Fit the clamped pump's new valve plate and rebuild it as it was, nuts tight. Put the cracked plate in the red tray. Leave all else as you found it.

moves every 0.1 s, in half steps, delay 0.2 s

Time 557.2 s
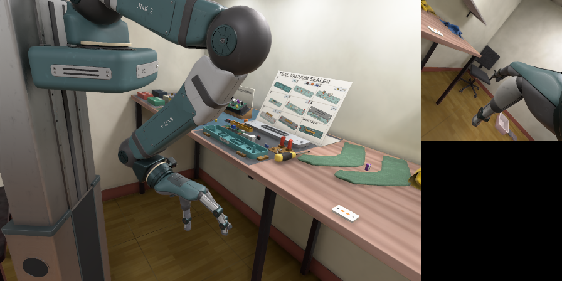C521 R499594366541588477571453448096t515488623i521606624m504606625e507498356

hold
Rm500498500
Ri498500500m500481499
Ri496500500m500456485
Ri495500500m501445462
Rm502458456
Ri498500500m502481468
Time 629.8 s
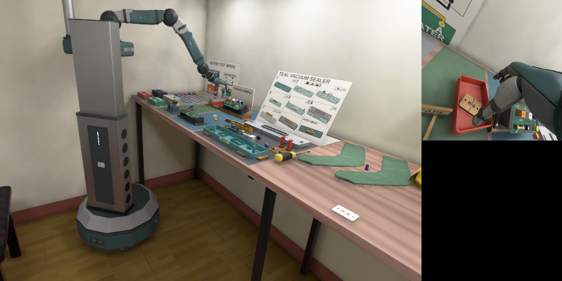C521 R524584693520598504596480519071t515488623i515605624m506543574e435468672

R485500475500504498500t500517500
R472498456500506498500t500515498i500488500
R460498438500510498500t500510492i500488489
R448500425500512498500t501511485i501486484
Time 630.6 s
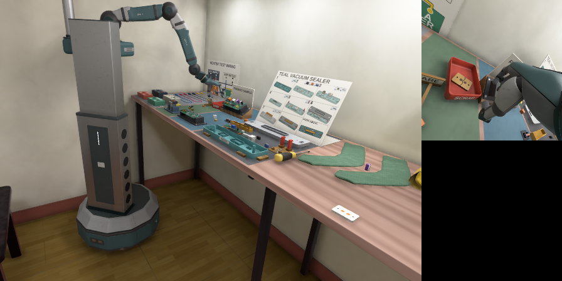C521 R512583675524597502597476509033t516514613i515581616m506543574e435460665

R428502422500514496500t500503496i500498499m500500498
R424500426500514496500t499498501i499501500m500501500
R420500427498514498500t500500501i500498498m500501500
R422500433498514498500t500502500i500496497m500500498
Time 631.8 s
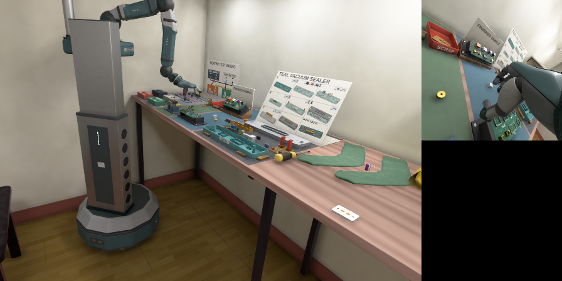C521 R476584641529596496595471486027t515518610i516576610m506543572e432453644

R500500500t501496498i500505499m500500504 B498500502
Rt500495498 B492500507
B484500514
B475500518
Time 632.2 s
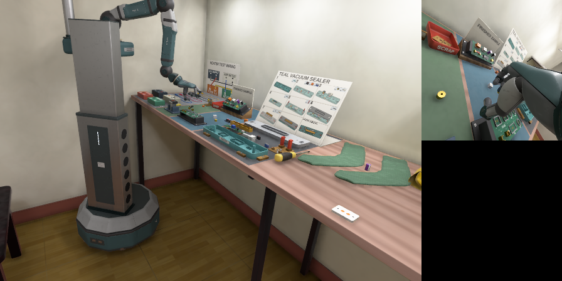C521 R476584642529596496595471487025t516519608i516575607m506543571e432453644

B466500521
B458500526
R500500500 B451500533
B445499541
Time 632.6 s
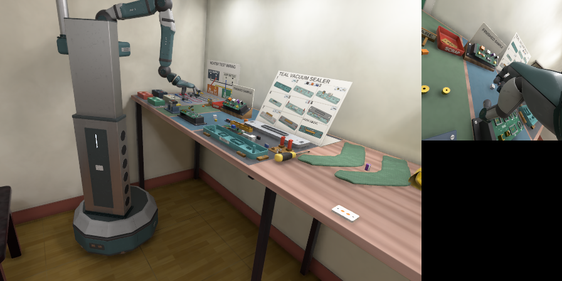C521 R473584641529596498595471495030t516516607i516578608m506543574e430453641

B440499549
B436499553
R500500500 B432498558
B429498564
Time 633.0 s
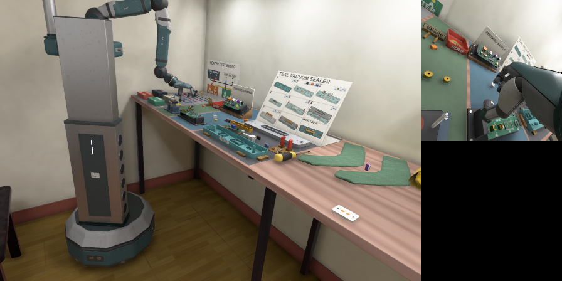C521 R468584634529596503595471510030t516516607i516578608m506543574e426453626

B428497565
B427497566
B428497567
B429497565
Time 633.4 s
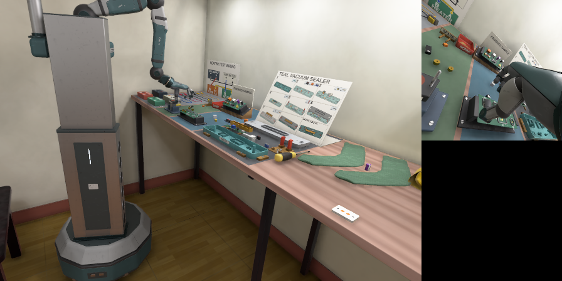C521 R464584627528596508592471528030t516516607i516578608m506543574e423453610

R500500502 B432497564
B436497560
B441497556
B447498549
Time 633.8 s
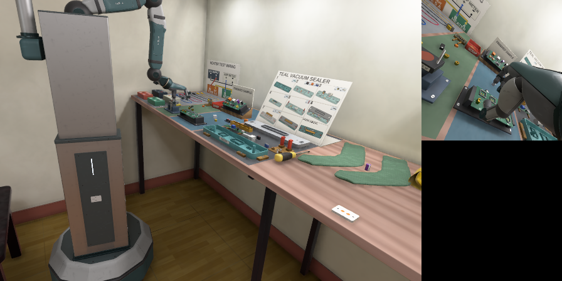C521 R461583620526596513586471542030t516516607i516578608m506543574e424453599

B453498543
B460499536
R500500502 B468499530
R500500500 B477499521
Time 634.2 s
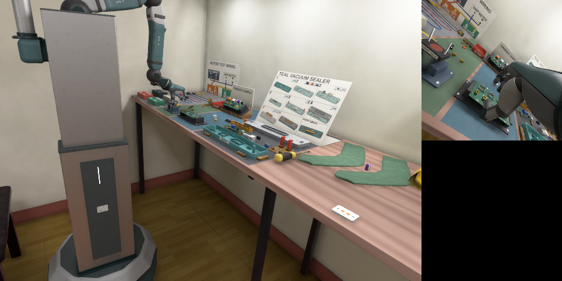C521 R459584614524596517579471554030t516516607i516578608m506543574e426453586

B486500514
R500500500 B494500506
hold
hold
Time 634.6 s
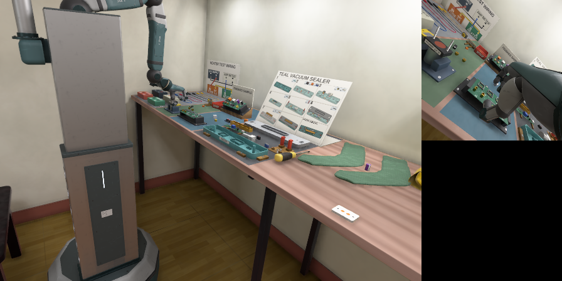C521 R459583611523596518576471558030t516516607i516578608m506543574e427453583

hold
hold
hold
B499500500
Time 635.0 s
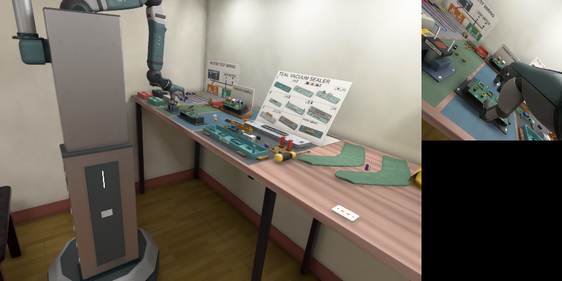C521 R459584612523596518576471558030t516516607i516578608m506543574e427453582

B496500499
B491500499
B485500499
B480500499
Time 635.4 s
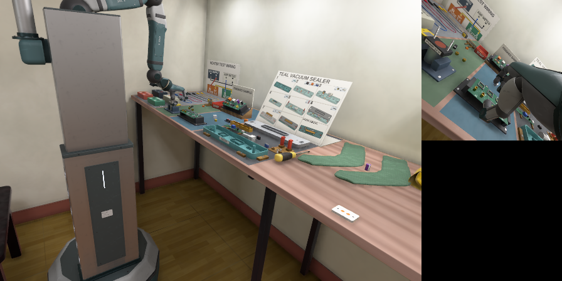C521 R460584610523596517576471558030t516516607i516578608m506543574e428453581

B475500498
B470500498
B466500498
B461500498
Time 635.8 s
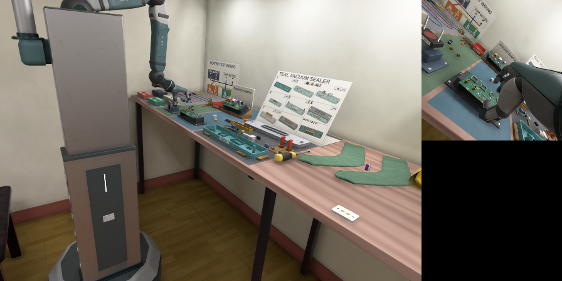C521 R464584603523596517576471558030t516516607i516578608m506543574e431453575

B457500498
B453500498
B449500498
B445500497
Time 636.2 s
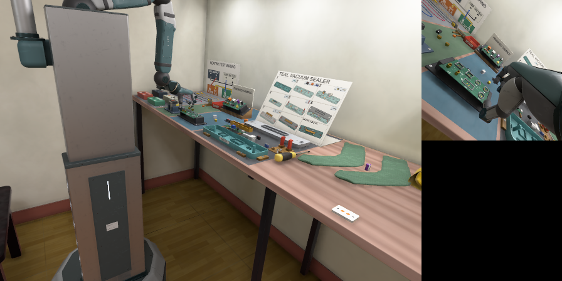C521 R474584589524596517576471557030t516516607i516578608m506543574e440453562

B442500497
B438500498
B435500498
B432500498
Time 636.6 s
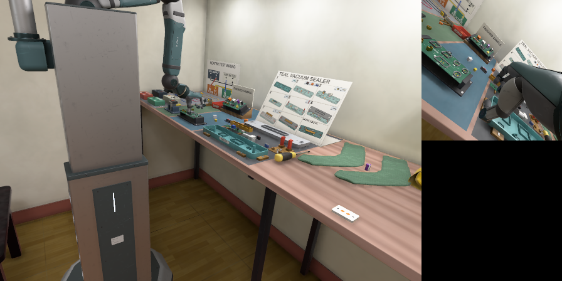C521 R487584568524596517577471557030t516516607i516578608m506543574e453453542

B430500497
B428500497
B427501497
B425501497
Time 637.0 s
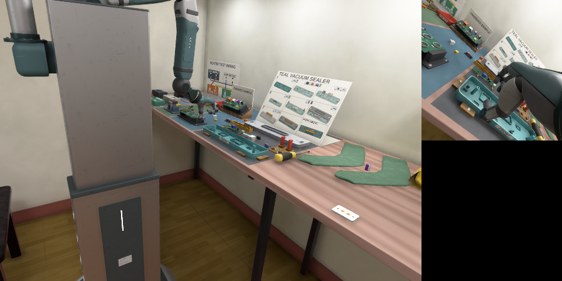C521 R505584540524596517577471556030t516516607i516578608m506543574e472453512

B424500499
B423500500
B422500498
B422500497
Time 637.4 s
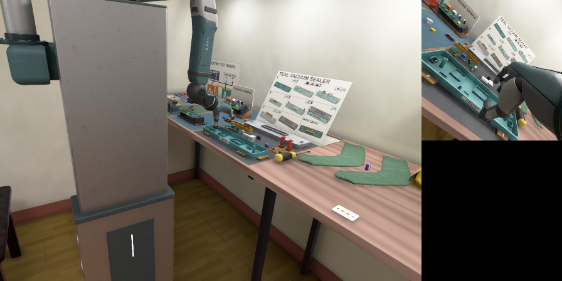C521 R520584516524596517578471556030t516516607i516578608m506543574e485453491

B422500497
B423500497
B423501497
B424500497
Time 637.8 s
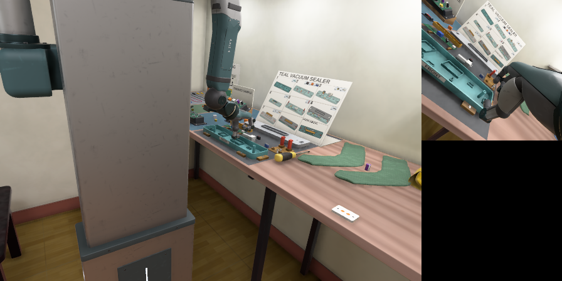C521 R538584487524596517578471555030t516516607i516578608m506543574e502453463

B426500498
B428500499
B431500497
B433500498
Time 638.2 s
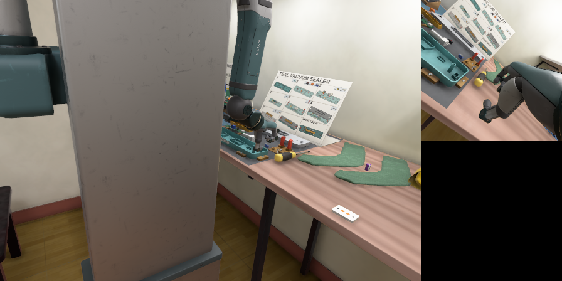C521 R557583456524596517578471555030t516516607i516578608m506543574e523453428

B436500498
B438500497
B442500497
B445500498
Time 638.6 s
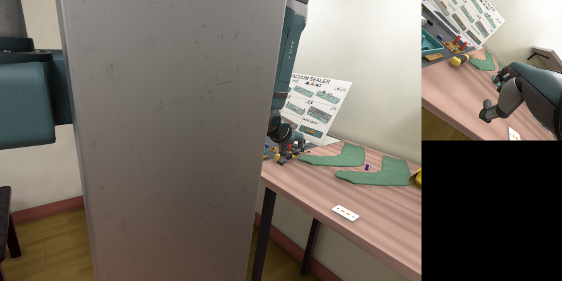C521 R571583432524596517579471554030t516516607i516578608m506543574e537453405

B449500499
B453500498
B458500498
B462500499
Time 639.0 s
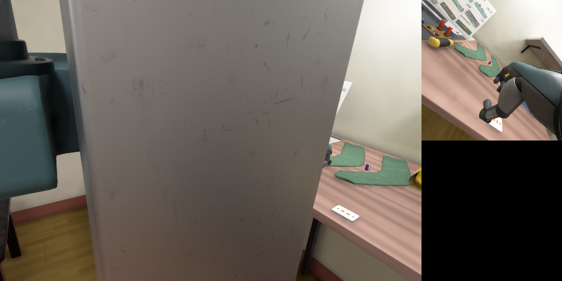C521 R581583415524596516579471554030t516516607i516578608m506543574e546453390

B467500499
B471500499
B476500499
B481500499
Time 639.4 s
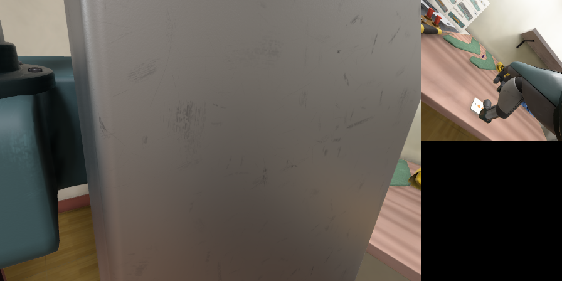C521 R589583401524596516579471553030t516516607i516578608m506543574e554453375

B486500500
B491500500
hold
hold
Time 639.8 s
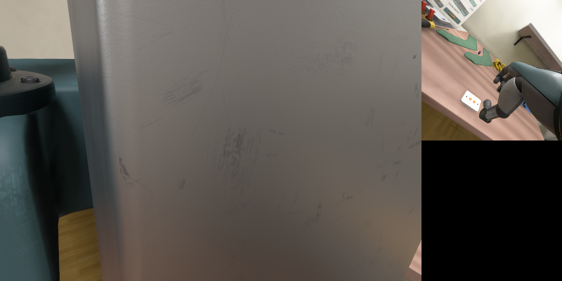C521 R593584394524596516579471553030t516516607i516578608m506543574e559453368

hold
B500500500
hold
hold
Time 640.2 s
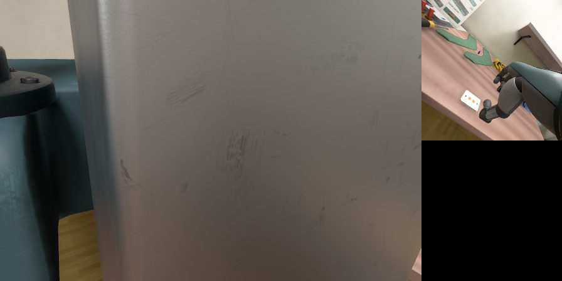C521 R593584394524596516579471553030t516516607i516578608m506543574e559453367

hold
hold
R504512504498500506500
R508528508493500512500
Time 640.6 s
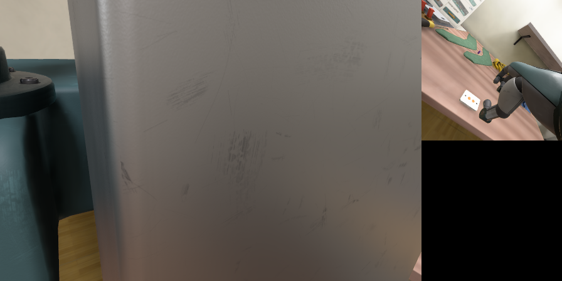C521 R593584394524596516579471553030t516516607i516578608m506543574e559453367

R511546515489498517500
R515558517485498521500
R515562517485500523500
R515556517487500521500
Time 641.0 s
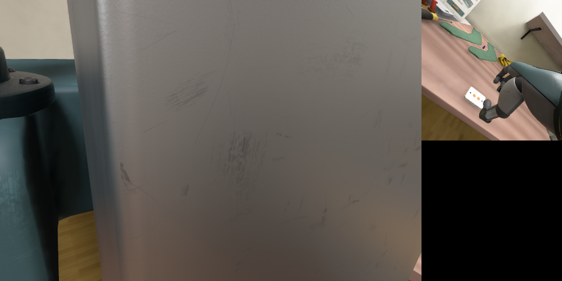C521 R595593396513599509582484555030t516516607i516578608m506543574e560457368

R511546515489500517500
R506536508493500512500
R502530504496500506500
R500526502
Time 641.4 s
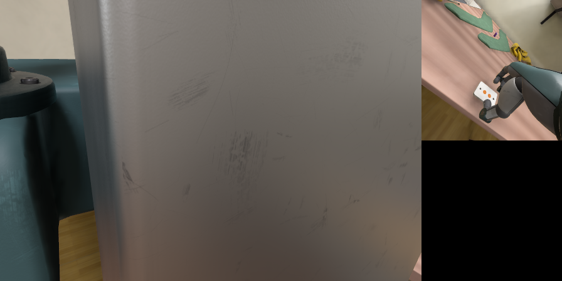C521 R597602399501600501583498556030t516516607i516578608m506543574e561463369

R502516500
R500506500
hold
hold
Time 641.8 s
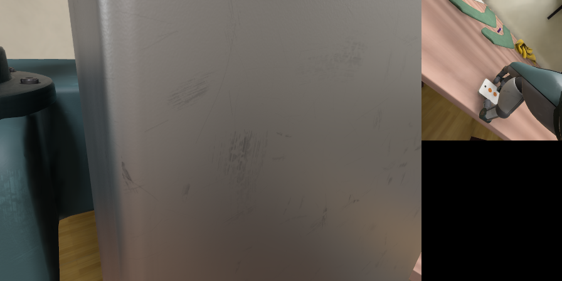C521 R597607399499600500583500556030t516516607i516578608m506543574e561468370

R500502500t501504500i500495500
Rt501505500
R500502500i500495500
Rt501504499i501495500
Rt500501500i501495500
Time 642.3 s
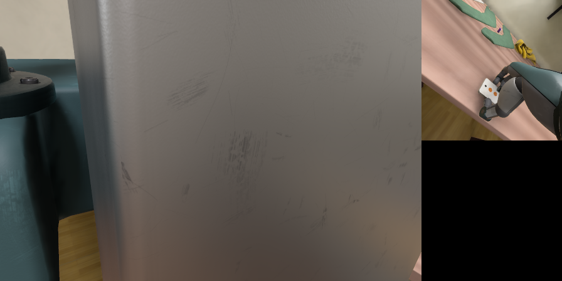C521 R597607399500600500583500556024t516520607i516574608m506543574e561468370

Rt499500499i500499499
Ri500499499m500500497
Rt500502499i500498499
Rm500500497
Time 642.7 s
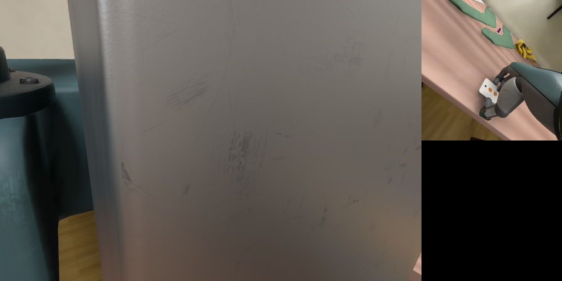C521 R597607399500600500583500556024t516519607i517572607m506543574e561468370

Rt501502500m500500497
Ri500497500m500500497
R500490500t500502500m500500497
R500478500
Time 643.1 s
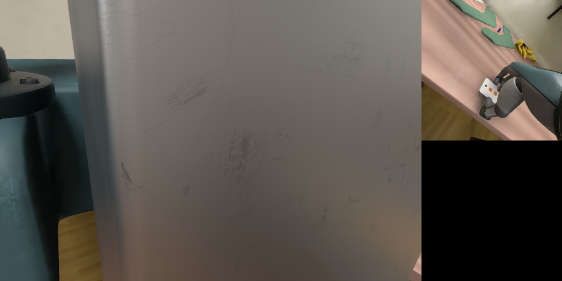C521 R597607399500600500583500556023t517520606i517572607m506543570e561468370

R500470500502500496500
R498466498504500494500
R498454496507500490500
R499438490509500486500
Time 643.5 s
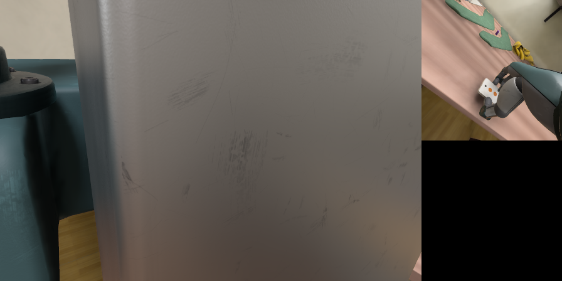C521 R597602399501600501583498556023t517520607i517572608m506543568e561465370

R499422480509502484500
R500416472509504486500
R500420468507506488500
R500432472507506490500
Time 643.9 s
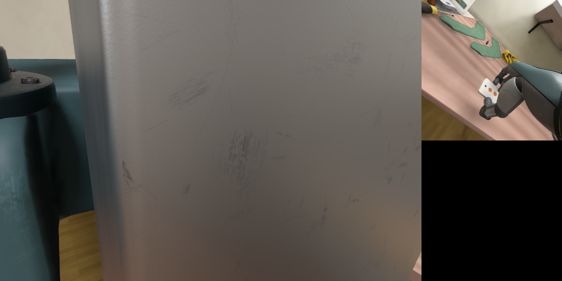C521 R597588396511599507583487555023t517520607i517572608m506543568e559455367

R499450478504504494500
R501466484502502496500
R500482492
hold
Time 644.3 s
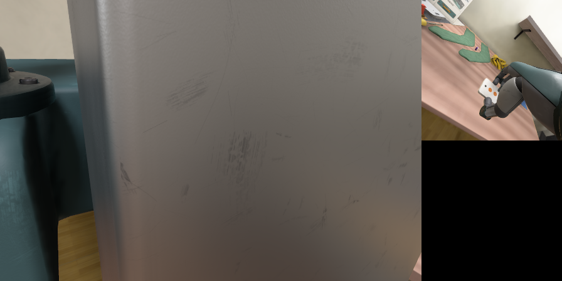C521 R597576391517598511583480551023t517520607i517572608m506543568e557443363

R500500500500500500500
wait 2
B502500500
B505500500
B510500500
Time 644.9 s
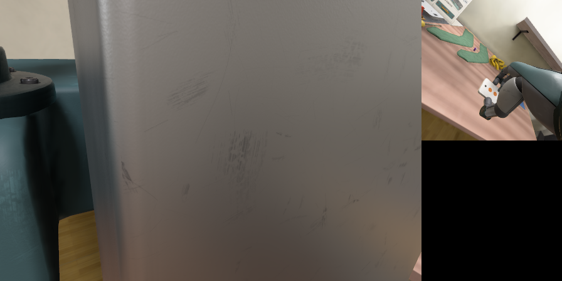C521 R597574391518598511583479551023t517520607i517572608m506543568e557441362

R500500502 B515500500
B519500501
B523500501
B527500501
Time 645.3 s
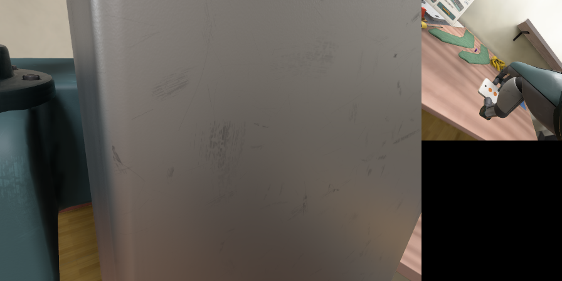C521 R596574394518598511583479551023t517520607i517572608m506543568e555441365

B531500500
B535500501
B539500501
B542500501
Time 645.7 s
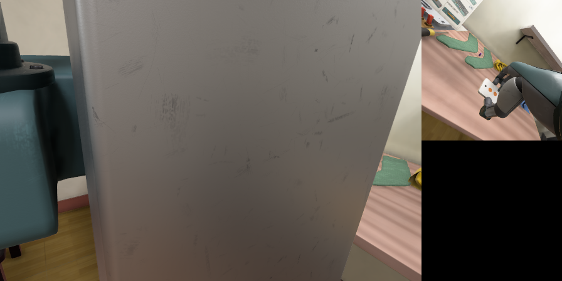C521 R590574403518598511583479551023t517520607i517572608m506543568e549441374

B546500501
B549500501
B553500501
B556500501
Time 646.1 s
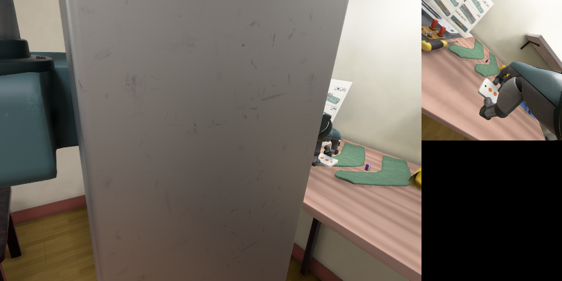C521 R580574421518598511583479551023t517520607i517572608m506543568e538441394

B559500501
B561500501
B564500501
B567500501
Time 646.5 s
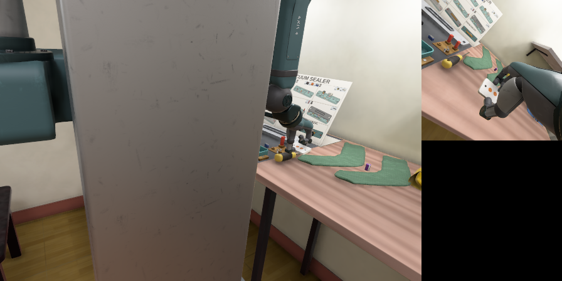C521 R570574439518598511583479552023t517520607i517572608m506543568e529441410

B569500501
B571500501
B573500501
B574500501
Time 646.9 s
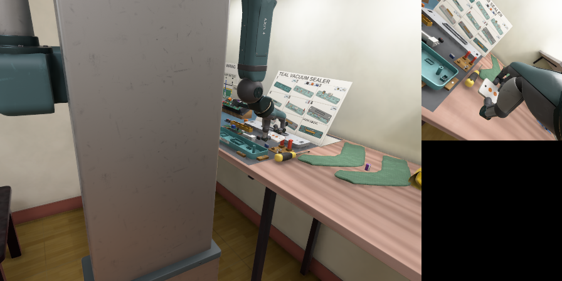C521 R555574463518598511583479552023t517520607i517572608m506543568e515441434

B575500501
B577500502
B578500502
B578500501
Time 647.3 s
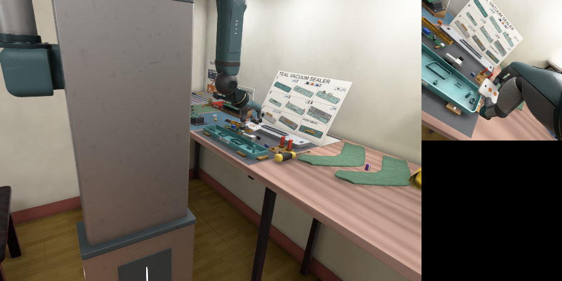C521 R540574490518598511583479552023t517520607i517572608m506543568e499441461

B578500501
B579500501
B579500502
B579500502
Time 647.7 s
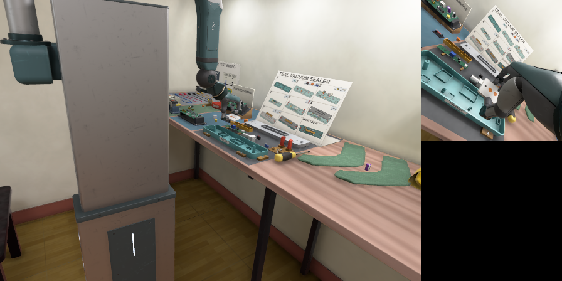C521 R523574519518598511583479552023t517520607i517572608m506543568e483441489

B578500502
B577500501
B576500501
B575500501
